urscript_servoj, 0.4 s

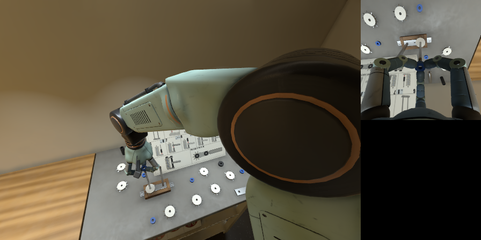R joints -31 12 105 -5 57 -21, 377 228 1050, 0 0 -100, 59 81 0, 16, tips 0 -17 131, 13 7 132, -14 7 131. Torso joints 273. Base. Camera 54 184 1534, 74 -24 -63, -30 -95 0
servoj([-0.5452, 0.2041, 1.8311, -0.0807, 0.9911, -0.3601])
rq_move(226)
set_thumb([0.000, -0.017, 0.131])
set_index([0.013, 0.007, 0.132])
set_middle([-0.014, 0.007, 0.131])
set_torso([0.273])
set_base([0.000, 0.000, 0.0000])

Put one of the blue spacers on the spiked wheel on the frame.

servoj([-0.5414, 0.2348, 1.8634, -0.0838, 0.9280, -0.3577])
rq_move(253)
set_thumb([0.000, -0.008, 0.125])
set_index([0.000, -0.002, 0.121])
set_middle([-0.001, -0.001, 0.121])
